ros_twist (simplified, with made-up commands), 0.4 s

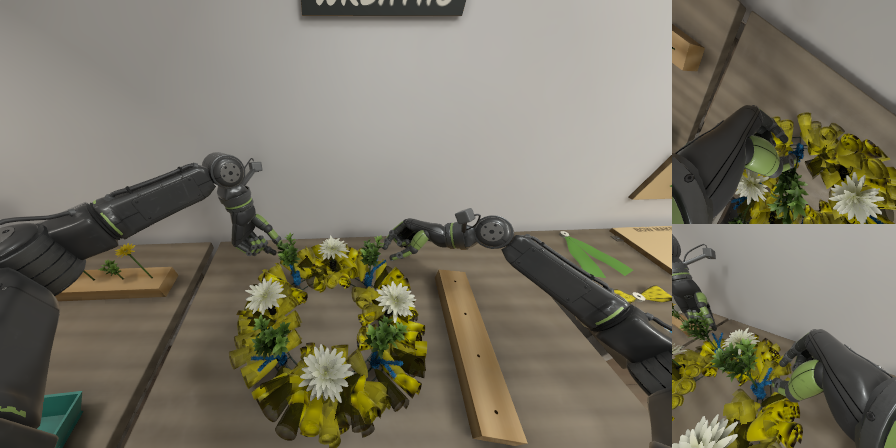R 493 -140 115, -21 71 -67, 94 35 7, 10, tips 15 29 124, 15 65 126, 6 43 74, -10 40 66, -21 39 59. L 500 155 118, -23 -70 -67, -11 -67 74, 11, tips 15 -28 125, 15 -65 126, 6 -43 74, -10 -40 66, -22 -39 59. Base. Camera 108 -1 544, 75 0 -66, 0 -100 0

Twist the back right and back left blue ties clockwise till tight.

right_twist: {linear: {x: -0.002, y: 0.001, z: -0.003}, angular: {x: -0.33, y: 1.12, z: -1.04}}
right_gripper: {position: 0.010}
right_thumb: {thumb_x: 0.000, thumb_y: 0.000, thumb_z: 0.000}
right_index: {index_x: 0.000, index_y: 0.000, index_z: 0.000}
right_middle: {middle_x: 0.000, middle_y: 0.000, middle_z: 0.000}
right_ring: {ring_x: 0.000, ring_y: 0.000, ring_z: 0.000}
right_little: {little_x: 0.000, little_y: 0.000, little_z: 0.000}
left_twist: {linear: {x: 0.000, y: 0.000, z: 0.000}, angular: {x: 0.00, y: 0.00, z: 0.00}}
left_gripper: {position: 0.010}
left_thumb: {thumb_x: 0.000, thumb_y: 0.000, thumb_z: 0.000}
left_index: {index_x: 0.000, index_y: 0.000, index_z: 0.000}
left_middle: {middle_x: 0.000, middle_y: 0.000, middle_z: 0.000}
left_ring: {ring_x: 0.000, ring_y: 0.000, ring_z: 0.000}
left_little: {little_x: 0.000, little_y: 0.000, little_z: 0.000}
cmd_vel: {linear: {x: 0.000, y: 0.000}, angular: {z: 0.000}}
